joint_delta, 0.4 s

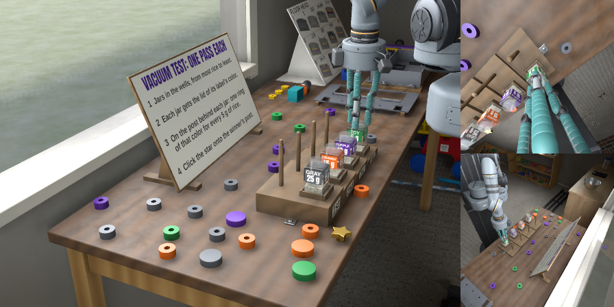R joints -58 89 35 128 -4 20 -55, 398 -23 102, 1 0 -100, 29 -96 0, 32. Torso joints 776. Base. Camera -234 1090 590, 63 -65 -42, -73 -68 -4

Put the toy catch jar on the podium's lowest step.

R499501509499503491502494
